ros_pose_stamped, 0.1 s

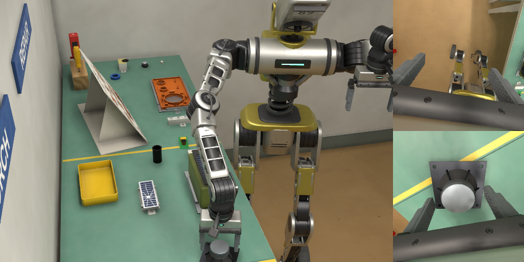R 603 -237 55, 0 0 -100, -1 -100 0, 85. L 356 190 386, 0 0 -100, 0 -100 0, 110. Base. Camera 1593 -281 1090, -84 -2 -54, -3 100 1
right_pose: {position: {x: 0.6025, y: -0.2365, z: 0.0552}, orientation: {x: -1.000, y: 0.007, z: 0.001, w: 0.000}}
right_gripper: {position: 0.0849}
left_pose: {position: {x: 0.3559, y: 0.1904, z: 0.3860}, orientation: {x: 1.000, y: 0.001, z: 0.000, w: 0.000}}
left_gripper: {position: 0.1100}
base: {forward: 0.0000, left: 0.0000, turn_left: 0.000}

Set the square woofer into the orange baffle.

right_pose: {position: {x: 0.6028, y: -0.2364, z: 0.0446}, orientation: {x: -1.000, y: 0.007, z: 0.000, w: 0.000}}
base: {forward: -0.0001, left: 0.0000, turn_left: 0.000}
